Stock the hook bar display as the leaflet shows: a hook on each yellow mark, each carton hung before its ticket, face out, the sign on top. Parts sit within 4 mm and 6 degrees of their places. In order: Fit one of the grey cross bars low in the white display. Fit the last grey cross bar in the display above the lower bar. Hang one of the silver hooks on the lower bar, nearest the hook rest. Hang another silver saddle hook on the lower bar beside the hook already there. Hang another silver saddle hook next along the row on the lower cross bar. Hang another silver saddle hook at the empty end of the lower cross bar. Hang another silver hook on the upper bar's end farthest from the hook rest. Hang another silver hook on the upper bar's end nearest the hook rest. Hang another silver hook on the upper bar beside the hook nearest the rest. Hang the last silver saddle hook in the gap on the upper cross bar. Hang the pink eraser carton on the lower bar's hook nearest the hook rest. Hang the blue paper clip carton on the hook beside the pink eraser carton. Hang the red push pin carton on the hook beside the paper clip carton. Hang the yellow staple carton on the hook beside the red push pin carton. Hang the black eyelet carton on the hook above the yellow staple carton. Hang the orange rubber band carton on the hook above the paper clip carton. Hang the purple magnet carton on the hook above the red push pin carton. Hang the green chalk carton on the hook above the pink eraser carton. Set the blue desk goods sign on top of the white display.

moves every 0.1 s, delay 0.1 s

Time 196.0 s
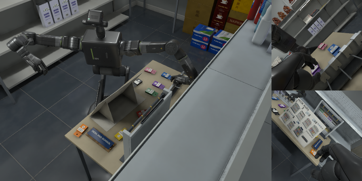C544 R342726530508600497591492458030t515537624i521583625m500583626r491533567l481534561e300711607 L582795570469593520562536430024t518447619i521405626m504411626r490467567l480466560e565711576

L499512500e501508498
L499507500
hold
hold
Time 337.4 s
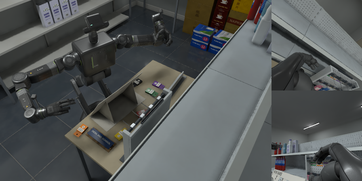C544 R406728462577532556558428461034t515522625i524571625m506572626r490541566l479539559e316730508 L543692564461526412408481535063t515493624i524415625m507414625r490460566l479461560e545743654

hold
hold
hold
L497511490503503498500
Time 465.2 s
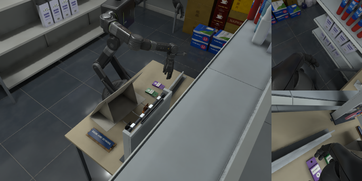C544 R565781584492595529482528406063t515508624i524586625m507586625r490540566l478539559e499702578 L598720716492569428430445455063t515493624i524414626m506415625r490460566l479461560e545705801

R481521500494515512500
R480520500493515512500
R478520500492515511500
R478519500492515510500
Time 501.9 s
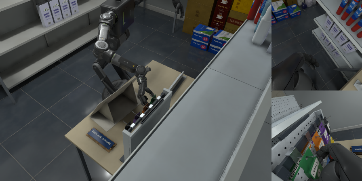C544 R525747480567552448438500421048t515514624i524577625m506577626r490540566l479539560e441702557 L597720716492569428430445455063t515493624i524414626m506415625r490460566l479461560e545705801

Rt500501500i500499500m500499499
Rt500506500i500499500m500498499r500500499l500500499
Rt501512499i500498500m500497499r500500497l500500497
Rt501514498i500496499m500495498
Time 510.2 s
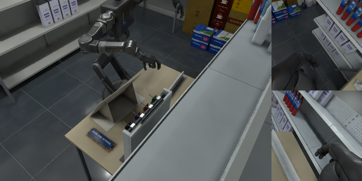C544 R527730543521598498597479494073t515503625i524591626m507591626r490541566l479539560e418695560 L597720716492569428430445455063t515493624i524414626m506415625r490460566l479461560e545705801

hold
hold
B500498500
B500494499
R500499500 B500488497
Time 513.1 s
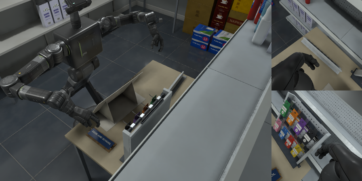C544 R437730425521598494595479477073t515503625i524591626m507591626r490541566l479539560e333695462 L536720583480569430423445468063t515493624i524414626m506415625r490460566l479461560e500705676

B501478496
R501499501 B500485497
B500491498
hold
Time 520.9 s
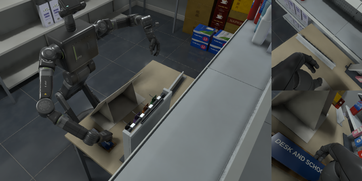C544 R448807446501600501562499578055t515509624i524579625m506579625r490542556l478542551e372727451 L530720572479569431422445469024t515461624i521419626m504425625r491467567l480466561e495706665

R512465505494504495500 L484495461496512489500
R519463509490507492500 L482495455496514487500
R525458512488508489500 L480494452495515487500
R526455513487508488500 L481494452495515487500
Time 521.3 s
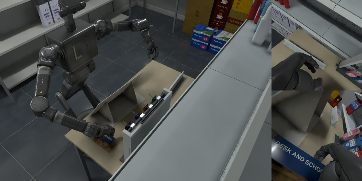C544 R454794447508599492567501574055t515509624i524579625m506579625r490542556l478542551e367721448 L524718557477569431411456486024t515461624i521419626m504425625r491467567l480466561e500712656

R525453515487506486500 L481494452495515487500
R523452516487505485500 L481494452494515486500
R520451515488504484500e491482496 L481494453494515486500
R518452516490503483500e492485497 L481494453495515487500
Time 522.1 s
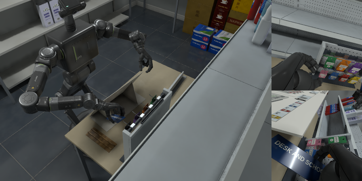C544 R472756458546580460574491567055t515509624i524579625m506579625r490542556l478542551e359708445 L509714518473568432405491529024t515461624i521419626m504425625r491467567l480466561e508723625

R510452520496501481500 L484495462495512489500
R511454521497502481500 L487496470496509491500
R513455523498503481500 L493497483497505495500
R514456523500504481500 L498498495499502498500
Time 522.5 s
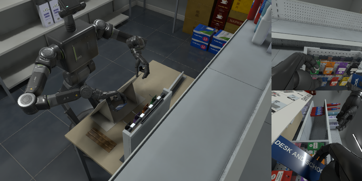C544 R477736466564563456571476567055t515509624i524579625m506579625r490542556l478542551e357711446 L503713503472568433411507544024t515461624i521419626m504425625r491467567l480466561e508726613

R517457524502506481500
R519458524503507481500
R522459524504508482500
R522461523505508483500i499493499m501493499r500501500 L499499501
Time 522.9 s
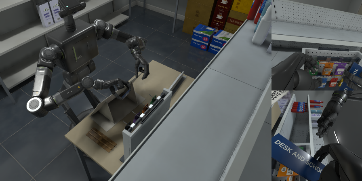C544 R485719475574547451567456560055t515509624i524579625m506579625r490542556l478542551e364722448 L503713503472568433411507545024t515461624i521419626m504425625r491467567l480466561e508726612

R520467520505508485500
R516475516504507489500
R509485510503504493500
hold
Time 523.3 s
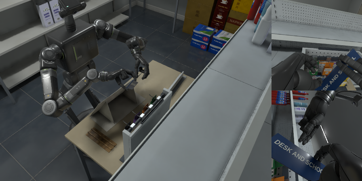C544 R493707482576537447564441550055t515509624i523579625m507579625r490543556l478542551e379733455 L503713503472568433411507545024t515461624i521419626m504425625r491467567l480466561e508726611

hold
R499499500499500500500
R499499500
hold
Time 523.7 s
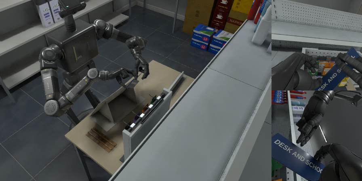C544 R493707482576536446563440549055t515509624i523579625m507579625r490543556l478542551e381735457 L503713503472568433411507545024t515461624i521419626m504425625r491467567l480466561e508726611

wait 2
R499499502
hold
Rt502515499
hold
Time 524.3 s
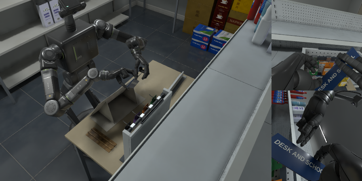C544 R493707482576536446563440550055t515509624i523579625m507579625r490543556l478542551e381735457 L503713503472568433411507545024t515461624i521419626m504425625r491467567l480466561e508726611

hold
L494506496499501499500
L489512491499503498500e497506497
L486515489
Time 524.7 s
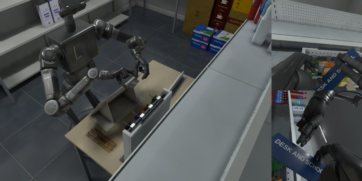C544 R493707482576536446563440550055t516508624i523579625m507579625r490543556l478542551e381735457 L503713502472568433411508545024t515461624i521419626m504425625r491467567l480466561e508726611

L487511491
L487510492
L488508493
L493505496
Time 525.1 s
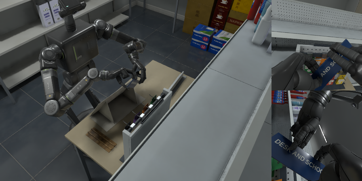C544 R493707482576536446563440550055t516508624i523579625m507579625r490543556l478542551e381735457 L498719498471568433412509547024t515461624i521419626m504425625r491467567l480466561e506729609

L497501499
hold
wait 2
Lt503487495i500507500m500506500
Lt504481492i501504501m499504501
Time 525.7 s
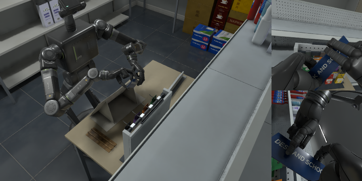C544 R493707482576536446563440550055t516508624i523579625m507579625r490543556l478542551e381735457 L496721497471568433412509547024t515461624i521419626m504425625r491467567l480466561e506730607

Li502509499m499509497
Lt503488493i501509499m500509497
Li500509499m500509497
Lt502491493i500509498m501508497
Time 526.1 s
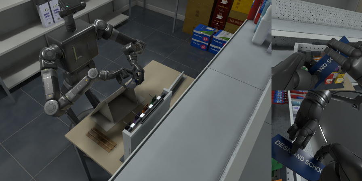C544 R493707482576536446563440550055t516508624i523579625m507579625r490543556l478542551e381735457 L496721497471568433412509547000t519444617i523428625m503432624r491467567l480466561e506730607

Lt502487490i500509498m501508496
Lt503482487m501508497
Lt502483488m500508497
Lt501485490
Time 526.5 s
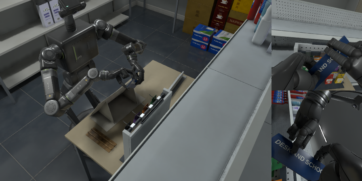C544 R493707482576536446563440550055t516508624i523579625m507579625r490543556l478542551e381735457 L496721497471568433412509547000t519444616i523431625m504434623r491467567l480466561e506730607

Rt500516499m499492498 Lt500486491
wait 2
Rt500508500i500497500m500496500
Rt500501500i501500500m501500500
Rt500499500i500501500m501501500
Rt500499500i500502500m500502500
Rt500498500i499502500m500502500
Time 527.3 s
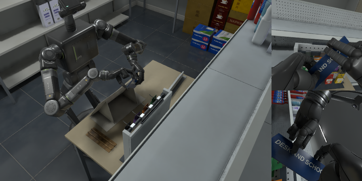C544 R493707482576536446563440550058t516507624i524580625m507580625r490543556l478542551e381735457 L496721497471568433412509547000t519443616i523430625m504434624r491467567l480466561e506730607

Rt500498500i500503500m500503500
Rt500493500i500510500m500511500r500498503l500498503
Rt499495500r500497504
Rt499498500i500507500r500498507l501498506
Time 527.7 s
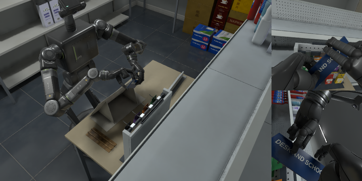C544 R493707482576536446563440550070t516502624i523587625m507587626r490542557l478541552e381735457 L496721497471568433412509547000t519443616i523430625m504434623r491467567l480466561e506730607

Rl500500504
Rr500499503l501500503
Rr500500502l500500502
Rr500500502
Rr500500502l500500502
Rr500500502
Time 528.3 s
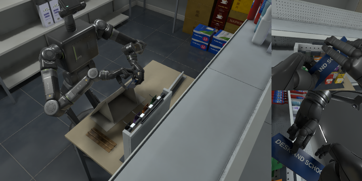C544 R493707482576536446563440550074t515502624i523591625m507591625r490540565l478540558e381735457 L496721497471568433412509547000t519443616i523430625m504434623r491467567l480466561e506730607

R497498502
R489494508l501499501
R480489514
R474483516500500501500
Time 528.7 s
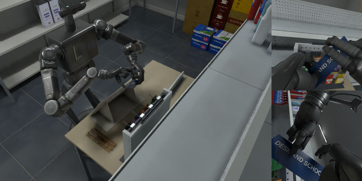C544 R491705484576536446563440550074t515502624i523591625m507591625r490540566l479539560e381734456 L496721497471568433412509547000t519443616i523430625m504434623r491467567l480466561e506730607

R473477514500500502500
R473470505502501505500
R472465494503503508500
R467469480505505512500e486454479
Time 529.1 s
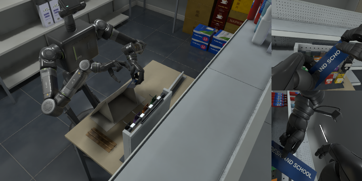C544 R480696488574540446566442548074t515502624i523591625m507591625r490540566l479539560e380729454 L496720497471568433412509547000t519443616i523430625m504434623r491467567l480466561e506730607

R464479470507506515500 L500498499
R461491462508508517500 L502494494503501496500
R461501460508508518500 L506489487505502492500
R461508459507507518500 L512485479508503488500
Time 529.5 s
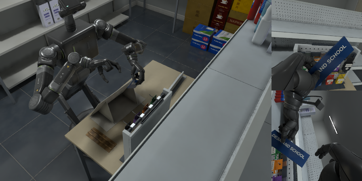C544 R466690475559559445581453537075t515502624i523591625m507591625r490540566l479539560e371713446 L497719495473571435413511548000t519443616i523430625m504434623r491467567l480466561e506729606

R461509459507506518500 L515484473510503486500
R459508461508505518500 L517483470511503485500
R457506464509504519500 L518484468510503484500
R455502468509502519500 L519485466510504484500
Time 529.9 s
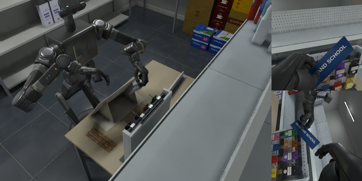C544 R449694459538576448592472526075t515502624i523591625m507591625r490540566l479539560e353705445 L504714485484583446418520554000t519443616i523430625m504434623r491467567l480466561e508719594

R455497472508500518500 L519487464510504484500e495468465
R459494478508499515500 L520488462509504484500
R467493485507499512500 L520490461509504484500
R480494493504499507500 L519490461508504484500
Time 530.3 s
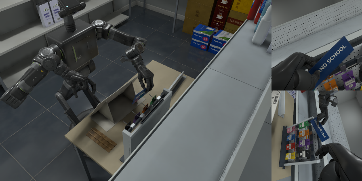C544 R431694448520588457597490524075t515502624i523591625m507591625r490540566l479539560e340699447 L512710470500591459427528562000t519443616i523430625m504434623r491467567l480466561e506707579

L518490462507504484500
R499498502500500501500 L514491468506504486500
L510493476504503489500
L506495487501502493500
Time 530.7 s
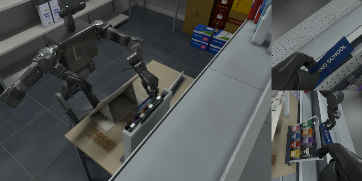C544 R428694447516590460597494524075t515502624i523591625m507591625r490540566l479539560e338698448 L519707455517593469437535570000t519443616i523430625m504434623r491467567l480466561e498697565

L502498496500501497500
hold
hold
R500499502 L500499502
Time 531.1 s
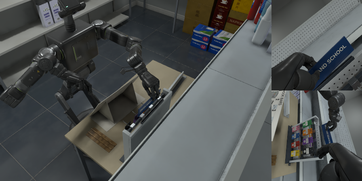C544 R428693447516590460597494524075t515502624i523591625m507591625r490540566l479539560e339698448 L520706453520593469440537571000t519443616i523430625m504434623r491467567l480466561e496695561

hold
hold
L501499503
hold
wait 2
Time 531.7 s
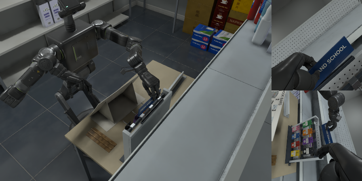C544 R428694447516590460597494524075t515502624i523591625m507591625r490540566l479539560e339698448 L521707453520593469439537571000t519443616i523430625m504434623r491467567l480466561e496695562

L505503499
L510508496
L510511496499500500500
L507510498
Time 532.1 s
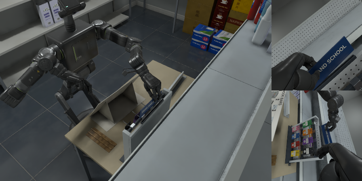C544 R428694447516590460597494524075t515502624i523591625m507591625r490540566l479539560e339698448 L523709452520593469439537571000t519443616i523430625m504434623r491467567l480466561e495696561

L504507500
L503504500
L502501500
L502501500
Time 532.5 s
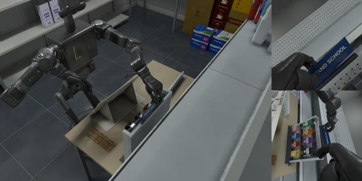C544 R428694447516590460597494524075t515502624i523591625m507591625r490540566l479539560e339698448 L525712451520593468440537570000t519443616i523430625m504434623r491467567l480466561e495697560

L502501501
L502501503
L503501505
L503501506500499499500
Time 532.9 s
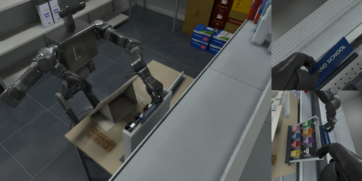C544 R428694447516590460597494524075t515502624i523591625m507591625r490540566l479539560e339698448 L526712451520593468440537570000t519443616i523430625m504435623r491467567l480466561e495698560

L502501504501499499500
L500500502502500498500
L499500501502500498500
L499500500502500498500
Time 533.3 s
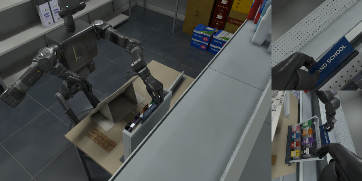C544 R428694447516590460597494524075t515502624i523591625m507591625r490540566l479539560e339698448 L526713452522593470440537571000t519443616i523430625m504434623r491467567l480466561e495698561

L499500500502500498500
L499500500502500498500
L499500501502500498500
L499501500502500498500
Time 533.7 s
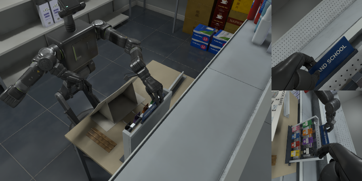C544 R428694447516590460597494524075t515502624i523591625m507591625r490540566l479539560e339698448 L526714451524593473441536572000t519443616i523430625m504434623r491467567l480466561e494697559

L499504500
L498506500e499499498
L499505501
hold
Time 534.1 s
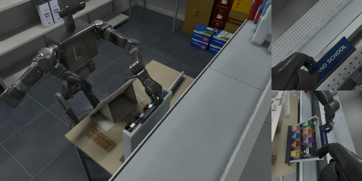C544 R428694447516590460597494524075t515502624i523591625m507591625r490540566l479539560e339698448 L525716451525593475441536572000t519443616i523430625m504434623r491467567l480466561e493697559

hold
hold
Lt497517507i500494500m500496499
Lt496521508i500495500
Lt496521508i499495500m501496499
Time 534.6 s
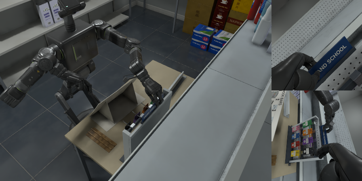C544 R428694447516590460597494524075t515502624i523591625m507591625r490540566l479539560e339698448 L525716451525593474441536572003t518448619i523428625m504433623r491467567l480466561e494697559

Lt497513504i500494500m500493501
Lt500501501i499496500m500496502
Lt500496500i499498500m500498502
hold
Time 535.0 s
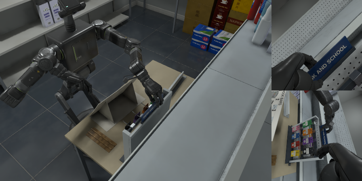C544 R428694447516590460597494524075t515502624i523591625m507591625r490540566l479539560e339698448 L525716451525593474441536572025t515464625i522422625m504426624r491467567l480466561e494697559

Lm500501501
Lt500499500
hold
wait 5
L499488502
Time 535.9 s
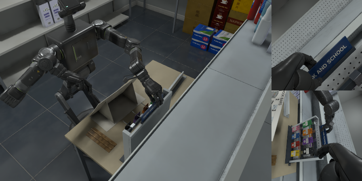C544 R428694447516590460597494524075t515502624i523591625m507591625r490540566l479539560e339698448 L525716451525593474441536572021t515460624i522422625m504427625r491467567l480466561e494697559

L498478504
L491474509
L484477516
L481482525501500499500
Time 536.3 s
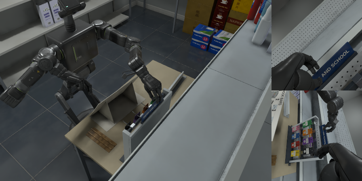C544 R428694447516590460597494524075t515502624i523591625m507591625r490540566l479539560e339698448 L523709453525593474441536572021t515460624i522422625m504427625r491467567l480466561e494694559

L482487533501500497500
L485494540501500496500
L489500545501501495500e522507535
L492506548500502494500e523508542
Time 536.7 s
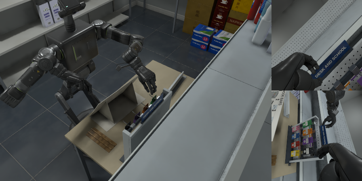C544 R428694447516590460597494524075t515502624i523591625m507591625r490540566l479539560e339698448 L517705465530592475443538573021t515460624i522422625m504427625r491467567l480466561e501695568

L493510550499503493500e521512544
L493512544498503494500
L493511535497503496500
L495507520
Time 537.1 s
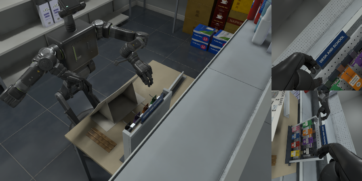C544 R428694447516590460597494524075t515502624i523591625m507591625r490540566l479539560e338698448 L514708483537589472449545574021t515460624i522422625m504427625r491467567l480466561e509700585

L497502508
hold
hold
hold
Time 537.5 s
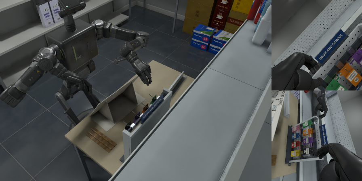C544 R428694447516590460597494524075t515502624i523591625m507591625r490540566l479539560e338698448 L513710486537588470450546574021t515460624i522422625m504427625r491467567l480466561e511702590

hold
L501499503500500499500
L502499502
L501499502
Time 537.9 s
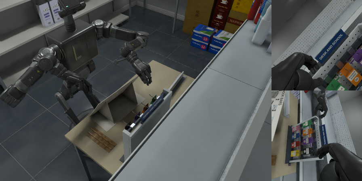C544 R428694447516590460597494524075t515502624i523591625m507591625r490540566l479539560e338698448 L514710486538588470451546574021t515460624i522422625m504427625r491467567l480466561e511702590

hold
hold
Lt500515500i502507500m502501500r500496500l499497500
Lt500523500i502501500m502496500
Lt501522500i502494500m502490500r500496500
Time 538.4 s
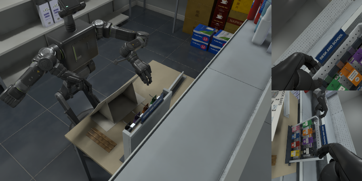C544 R428694447516590460597494524075t515502624i523591625m507591625r490540566l479539560e338698448 L514710486538588470451546574025t515467625i523425625m505428625r491465567l479464561e511702590

Lt500523499i501486500m501486500l500498500
Lt500521499i500484500m500484500r500498500
Lt500517500i500486500m500482500
Lt500518500i499486501m500482500l500499499
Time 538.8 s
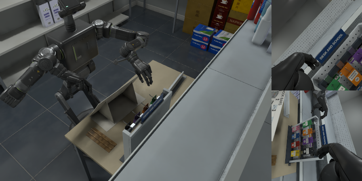C544 R428694447516590460597494524075t515502624i523591625m507591625r490540566l479539560e338698448 L514710486538588470451546574070t515495624i524410625m506411625r491461567l479462560e511702590

Lt500513499i500489500m500486500r500499499
Lt500509498
Li500496499
hold
